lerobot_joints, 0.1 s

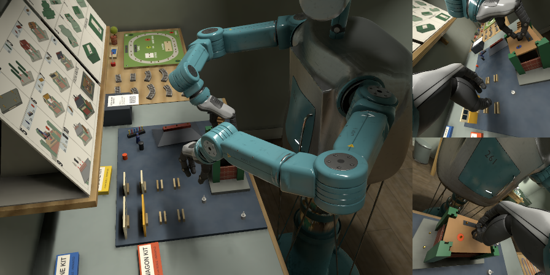R joints 84 21 -82 92 119 -88 -82, 356 -27 145, -6 4 -100, -89 45 7, 7, tips 16 36 124, 21 60 125, 4 57 125. L joints 105 58 -105 114 95 -41 -7, 467 164 162, 3 -5 -100, -50 86 -6, 25, tips 15 -27 124, 22 -67 125, 5 -67 126. Torso joints 327. Base. Camera 562 1007 915, -12 -80 -60, -99 15 -1
{"right_j1.pos": 83.9, "right_j2.pos": 20.6, "right_j3.pos": -81.6, "right_j4.pos": 91.7, "right_j5.pos": 119.4, "right_j6.pos": -88.5, "right_j7.pos": -82.2, "right_grip.pos": 8, "right_thumb_x.pos": 15.8, "right_thumb_y.pos": 36.1, "right_thumb_z.pos": 123.9, "right_index_x.pos": 20.9, "right_index_y.pos": 60.0, "right_index_z.pos": 125.2, "right_middle_x.pos": 4.5, "right_middle_y.pos": 57.0, "right_middle_z.pos": 125.3, "left_j1.pos": 104.5, "left_j2.pos": 58.0, "left_j3.pos": -105.0, "left_j4.pos": 114.0, "left_j5.pos": 95.2, "left_j6.pos": -40.7, "left_j7.pos": -6.9, "left_grip.pos": 26, "left_thumb_x.pos": 15.2, "left_thumb_y.pos": -26.7, "left_thumb_z.pos": 124.4, "left_index_x.pos": 21.6, "left_index_y.pos": -66.8, "left_index_z.pos": 125.0, "left_middle_x.pos": 4.6, "left_middle_y.pos": -66.8, "left_middle_z.pos": 125.6, "t1.pos": 327.0, "forward.pos": 0.0, "left.pos": 0.0, "turn_left.pos": 0.0}

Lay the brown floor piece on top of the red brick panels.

{"right_j1.pos": 82.1, "right_j2.pos": 20.5, "right_j3.pos": -83.6, "right_j4.pos": 90.8, "right_j5.pos": 117.8, "right_j6.pos": -86.7, "right_j7.pos": -84.4, "right_grip.pos": 0, "right_thumb_x.pos": 17.2, "right_thumb_y.pos": 48.9, "right_thumb_z.pos": 119.7, "right_index_x.pos": 20.2, "right_index_y.pos": 50.9, "right_index_z.pos": 122.0, "right_middle_x.pos": 4.8, "right_middle_y.pos": 51.6, "right_middle_z.pos": 123.1, "left_j1.pos": 104.4, "left_j2.pos": 57.9, "left_j3.pos": -105.1, "left_j4.pos": 114.0, "left_j5.pos": 95.1, "left_j6.pos": -40.5, "left_j7.pos": -7.0, "left_grip.pos": 26, "left_thumb_x.pos": 15.3, "left_thumb_y.pos": -26.5, "left_thumb_z.pos": 124.4, "left_index_x.pos": 21.6, "left_index_y.pos": -66.9, "left_index_z.pos": 125.0, "left_middle_x.pos": 4.6, "left_middle_y.pos": -66.8, "left_middle_z.pos": 125.6, "t1.pos": 328.1, "forward.pos": -0.1, "left.pos": 0.0, "turn_left.pos": 0.0}
